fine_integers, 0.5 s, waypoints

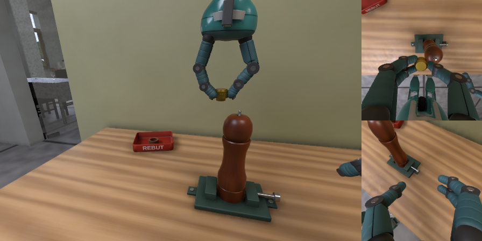R 474 -148 163, 47 46 -75, 70 -72 0, 66, tips 0 -42 146, 12 41 146, -12 41 146. L 519 64 243, -1 1 -100, 6 -100 -1, 17, tips 0 18 145, 12 -16 146, -12 -16 146. Base. Head 20 19. Camera 196 31 293, 89 32 -33, 34 -94 0
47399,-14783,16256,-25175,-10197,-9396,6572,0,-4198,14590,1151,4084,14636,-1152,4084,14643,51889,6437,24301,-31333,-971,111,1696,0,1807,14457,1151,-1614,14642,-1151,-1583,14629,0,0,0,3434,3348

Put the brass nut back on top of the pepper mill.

47377,-14739,16262,-25177,-10202,-9397,6626,0,-4222,14591,1152,4118,14638,-1151,4119,14645,51974,2669,24067,-31351,-1476,-30,253,0,388,13919,1151,-430,14240,-1152,-485,14239,1,4,1,3431,3345
